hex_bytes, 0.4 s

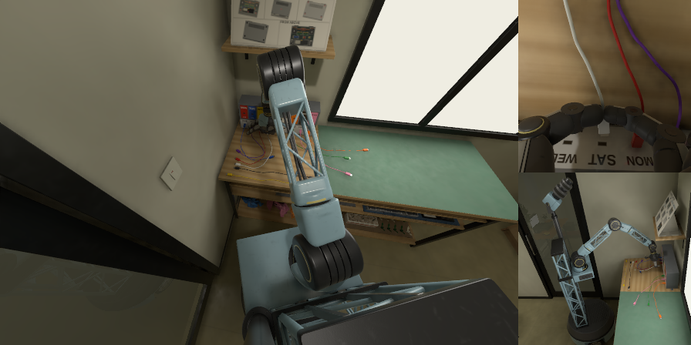R 55 802 891, 0 99 15, -99 -2 14, 0, tips 0 -13 158, 30 126 155, 0 8 161, -30 125 157. Base. Camera 1627, 0 82 58, 100 0 0

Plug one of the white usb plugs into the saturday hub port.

7A480182F7EA7F07F0FFF800800800800800800800800800800800800800800800
